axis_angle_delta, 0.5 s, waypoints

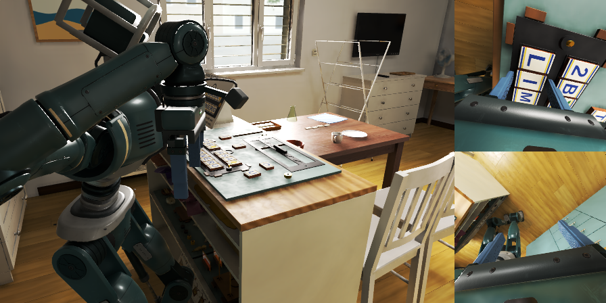R 301 -361 297, 0 0 -100, 0 -100 0, 110. L 146 502 31, 0 0 -100, 86 51 0, 66. Base. Camera 403 -843 522, -7 93 -36, 100 7 0

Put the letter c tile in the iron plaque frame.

right position: 0.0 0.0 0.0
left position: 4.1 -2.1 6.3; rotation: -0.05 0.00 -1.00 7.9; gripper: 7.1
